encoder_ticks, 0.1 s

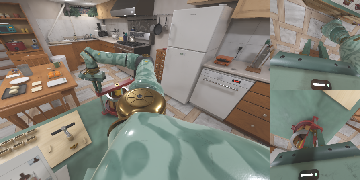R joints 88 97 -79 97 -127 117 56, 325 -585 245, 0 0 -100, 100 -9 -1, 16. L joints 122 59 -96 119 154 -123 62, 376 262 350, -1 0 -100, -66 -75 0, 26. Torso joints 392. Base. Head -86 35. Camera 54 -89 596, 6 -82 -57, -100 -7 0
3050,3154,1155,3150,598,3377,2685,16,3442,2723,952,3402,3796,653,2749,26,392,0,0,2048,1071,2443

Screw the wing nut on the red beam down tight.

3051,3154,1155,3152,604,3378,2835,0,3441,2725,952,3402,3795,653,2747,26,392,0,0,2048,1071,2443
